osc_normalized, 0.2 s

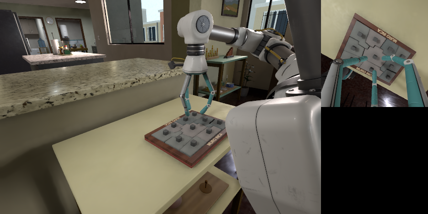R 462 -143 848, 0 0 -100, 14 -99 0, 52, tips 0 -32 200, 28 17 199, -28 16 200. Base. Camera 82 280 1104, 75 -53 -39, -59 -80 -4

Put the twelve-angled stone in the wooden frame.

[0.000, 0.000, 0.131, 0.000, 0.000, 0.000, 0.30, 0.000, 0.000, 0.000, 0.000, 0.000, 0.000, 0.000, 0.000, 0.000, 0.000, 0.000, 0.000]
